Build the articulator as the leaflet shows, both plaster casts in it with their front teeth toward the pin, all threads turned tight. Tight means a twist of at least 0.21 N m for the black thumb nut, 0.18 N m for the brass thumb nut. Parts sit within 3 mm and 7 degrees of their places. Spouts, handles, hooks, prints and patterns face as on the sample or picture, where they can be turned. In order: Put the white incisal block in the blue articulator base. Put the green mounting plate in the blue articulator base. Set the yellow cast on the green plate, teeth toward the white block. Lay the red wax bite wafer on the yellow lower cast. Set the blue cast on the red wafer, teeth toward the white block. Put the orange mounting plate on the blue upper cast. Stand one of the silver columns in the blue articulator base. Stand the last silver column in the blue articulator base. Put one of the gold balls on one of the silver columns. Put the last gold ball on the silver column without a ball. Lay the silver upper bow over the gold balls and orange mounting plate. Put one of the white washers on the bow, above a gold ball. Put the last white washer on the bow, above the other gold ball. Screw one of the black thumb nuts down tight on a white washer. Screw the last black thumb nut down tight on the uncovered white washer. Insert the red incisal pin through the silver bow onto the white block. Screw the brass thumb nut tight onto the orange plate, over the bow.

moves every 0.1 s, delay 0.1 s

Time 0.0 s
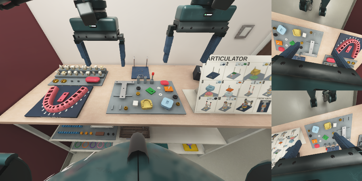C544 R538535319499600500400499502110e600494277 L473541322500600500400500501110e407503293 E501544

hold
R500497500 L500497500
R500490500e500491500 L500490500e500491500
R500482500e500482500 L500482500e500482500
R500476500e500477500 L500476500e500477500
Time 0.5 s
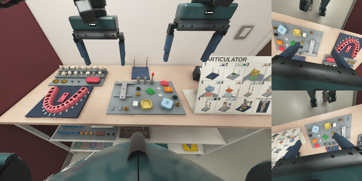C544 R538534319499600500400499502110e600495277 L473540322500600500400500501110e407504292 E501544

R500475500e499477500 L500475500e501477500
R500478500e500478500 L500478500e500478500
R500484500e501479500 L500484500e499480500
R500493500e501488500 L500493500
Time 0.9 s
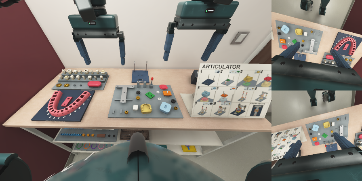C544 R538534319499600501400499502110e600494277 L473540322500600500400500501110e407503292 E501544

Re501497500
hold
hold
hold
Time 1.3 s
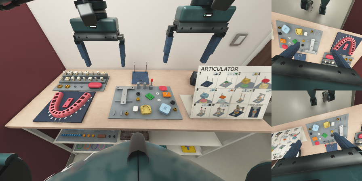C544 R538535319499600500400499502110e600494277 L473541322500600500400500501110e407503292 E501544

hold
B500501496
B499502488
B498504479
B497506471
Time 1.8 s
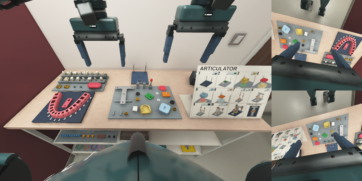C544 R538535319499600500400499502110e600494277 L473541322500600500400500501110e407503292 E501544

B497508463
B496510455
B495511448
B495512441
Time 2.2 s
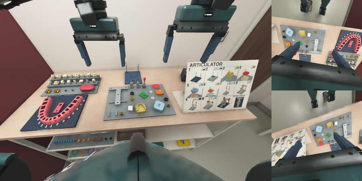C544 R538535319499600500400499502110e600494277 L473541322500600500400500501110e407503292 E501544

B495514435
B494515431
B494516426
B494516421
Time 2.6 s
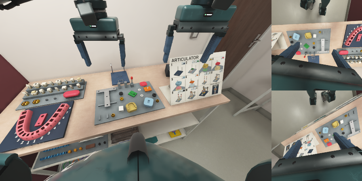C544 R538535319499600500400499502110e601494274 L473541322500600500400500501110e408503295 E501544

B494517418
L500500500 B493518416
B493518414
B493518414
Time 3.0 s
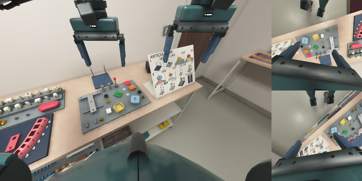C544 R538535319499600500400499502110e600494277 L473541322500600500400500501110e406503292 E501544

B493518415
B493518416
B493518417
B494517421
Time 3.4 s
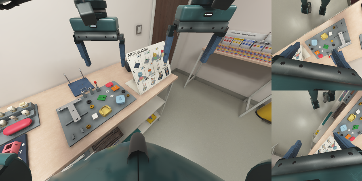C544 R538535319499600500400499502110e600494277 L473541322500600500400500501110e407503292 E501544

B494516426
B495514430
B495513436
B495512442
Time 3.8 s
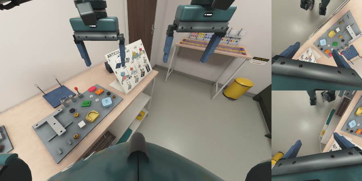C544 R538535319499600500400499502110e601494274 L473541322500600500400500501110e408503294 E501544

B495511448
B496509455
B497508463
B498506471
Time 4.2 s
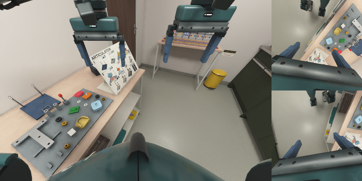C544 R538535319499600501400499502110e600494277 L473541322500600500400500501110e407503293 E501544

B498504480
B499502488
hold
hold
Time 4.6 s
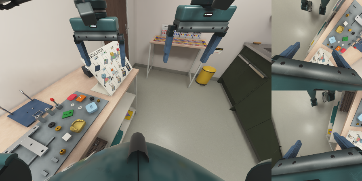C544 R538535319499600500400499502110e600494277 L473541322500600500400500501110e407503293 E501544

hold
hold
hold
E505499
E524495
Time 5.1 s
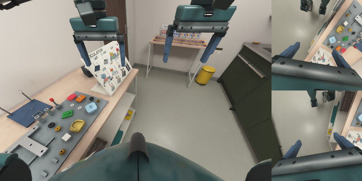C544 R538535319499600500400499502110e600494277 L473541322500600500400500501110e407503293 E501544

E554489
E589482
E619476
E638473
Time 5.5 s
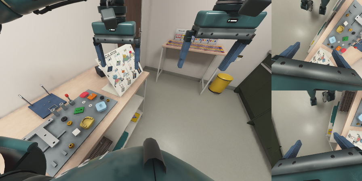C542 R554535310499600501402499520110e607494259 L490542325500600500402500519110e419503307 E511542

E643472
E634473
E611478
E577485
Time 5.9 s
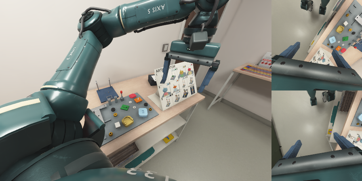C537 R587538272500600501424499565110e608497201 L539544317500600500423500564110e468506336 E540536

hold
hold
hold
hold
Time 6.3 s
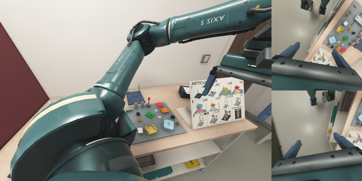C533 R597539241500600501449499586110e594498167 L566545298500600500448500586110e505507340 E559532

hold
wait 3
L500501498498500500500
L501502494495501499500
L501502490492501499500
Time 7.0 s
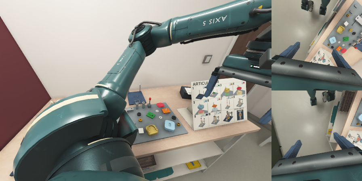C533 R597539240500600501450499587110e594498166 L566546297500600498449502586110e506507340 E560532

L501502486489501498500
L502501482485501497500e495508507
L502500478482502497500e494510508
L502497475478501496500e493513510
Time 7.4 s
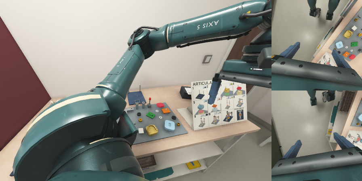C533 R597539240500600501450499587110e594498166 L567546291503598480451519585110e505511342 E560532

L502494473475500495500e491517512
L503488472472499495500e491519512
L503482472470498495500e490521512
L505474474467495494500e487522513
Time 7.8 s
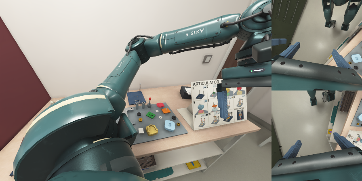C533 R597539240500600501450499587110e594498166 L568543280510584447453551572110e502517346 E560532

L506467479465493494500e485524513
L507461487464491494500e483524512
L510456496463488494500e481525511
L512452506462485495500e479524510
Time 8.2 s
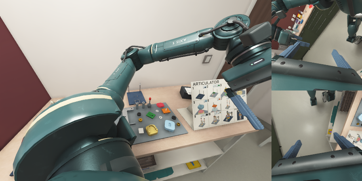C533 R597539240500600501450499587110e594498166 L570531272522552418453580539110e496526351 E560532

L514450519461482497500e477525509
L516452533461480498500e474524508
L518457546462477500500
L518464559463474503500
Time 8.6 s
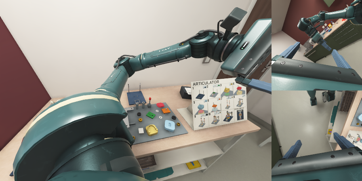C533 R597539240500600501450499587110e594498166 L577508282549495413457586471110e486536355 E560532

L517475569464472506500e469521503
L515487579465471508500e467517501
L511502584467470511500e465514499
L505516587469469514500
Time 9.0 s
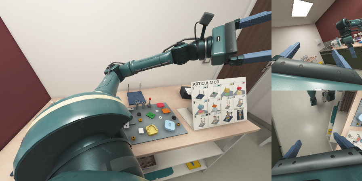C533 R597539240500600501450499587110e594498166 L583500312580466451474554420110e473545357 E560532

L499529589470468517500e466509495
L490541589471468520500e465504494
Re500502500 L481553587473468523500e466502492
L470560578475469525500e467499490
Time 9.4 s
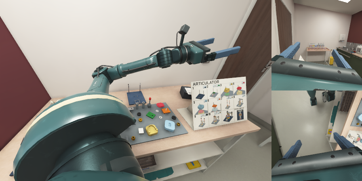C533 R597539240500600501450499587110e594498166 L581513349598480506508511401110e459547355 E560532

L461565567476471527500e469494489
L452568553477474529500e471490489
L446567540478476530500
L440564530478477530500
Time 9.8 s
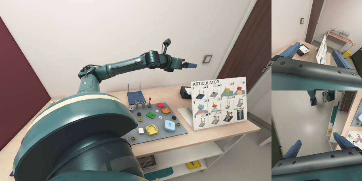C533 R597539240500600501450499587110e594498166 L563541375586527543547490412110e445546350 E560532

L437558522477479529500e482487489
Re500498500 L436552513476480528500e485483491
L438542506475482526500e491484493
L443535500475483523500e495486495
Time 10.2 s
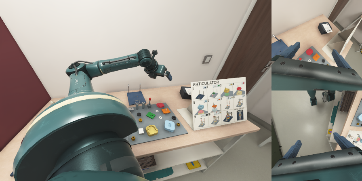C533 R597540240500600501450499587110e594498166 L538564382553570548574489434110e437540346 E560532

L451523497477485519500e496487496
L460515494480487515500e499490498
L466510491482489513500e501491499
L471505489483491512500e501490499
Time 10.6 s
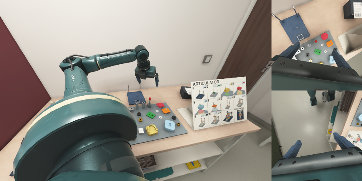C533 R597539240500600501450499587110e594498166 L518573381523593529589493454110e434534344 E560532

L476502488485492510500e501491499
L480500488487494509500e502494500
L484498489489495507500e502494500
L487498491490497506500e502494500
